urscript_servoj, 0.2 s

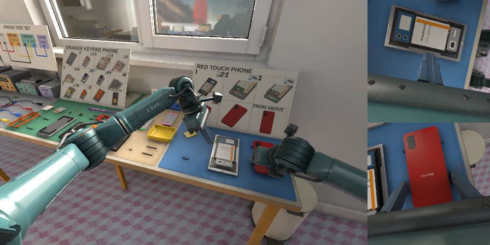R joints 67 35 -79 104 -145 78 70, 561 -122 743, 63 0 -78, 0 -100 0, 84. L joints 66 22 -53 70 -98 88 -51, 570 73 783, 1 -49 -87, -100 -1 -1, 0. Torso joints 223. Base. Head 17 35. Camera 114 26 1168, 78 24 -57, 29 -96 0
servoj([1.1718, 0.6093, -1.3744, 1.8195, -2.5302, 1.3588, 1.2242]) # right
rq_move(60) # right
servoj([1.1567, 0.3881, -0.9228, 1.2219, -1.7142, 1.5324, -0.8896]) # left
rq_move(255) # left
set_torso([0.223])
set_base([0.000, 0.000, 0.0000])
set_head([0.2991, 0.6068])

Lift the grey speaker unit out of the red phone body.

servoj([1.1717, 0.6094, -1.3734, 1.8201, -2.5298, 1.3583, 1.2250]) # right
set_base([0.000, 0.000, -0.0006])
set_head([0.2975, 0.6068])
